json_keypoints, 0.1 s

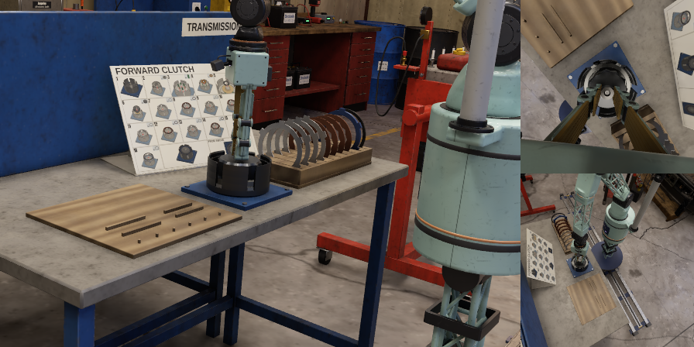R 530 253 106, 0 0 -100, 75 -66 0, 31. Camera -522 1673 535, 55 -79 -27, -81 -59 8
{"arm": {"points": [529.9, 252.9, 226.3, 510.7, 269.7, 106.4, 548.8, 236.2, 106.3]}}

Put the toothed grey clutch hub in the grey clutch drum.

{"arm": {"points": [530.1, 253.0, 226.2, 513.9, 267.0, 106.2, 545.9, 238.9, 106.2]}}
